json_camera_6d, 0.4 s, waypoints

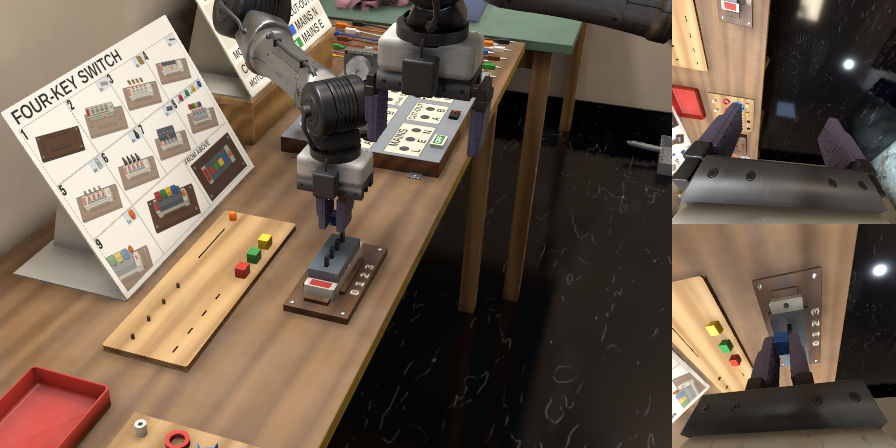R -1 -10 1221, 0 85 53, 94 18 -29, 15. L 93 -96 886, 0 85 53, 94 18 -29, 94. Base. Camera 1528, 0 -85 -53
{"right": {"position": [-0.001, -0.010, 1.221], "rotation": [0.339, -0.499, 0.798, 0.941, 0.181, -0.286], "gripper": 0.015}, "left": {"position": [0.093, -0.096, 0.886], "rotation": [0.345, -0.496, 0.797, 0.939, 0.182, -0.292], "gripper": 0.094}, "base": [0.000, 0.000, 0.000]}

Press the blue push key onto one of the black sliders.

{"right": {"position": [0.006, -0.001, 1.221], "rotation": [0.339, -0.498, 0.798, 0.941, 0.181, -0.287], "gripper": 0.000}, "left": {"position": [0.093, -0.096, 0.886], "rotation": [0.345, -0.496, 0.797, 0.939, 0.183, -0.292], "gripper": 0.094}, "base": [0.000, 0.000, 0.000]}
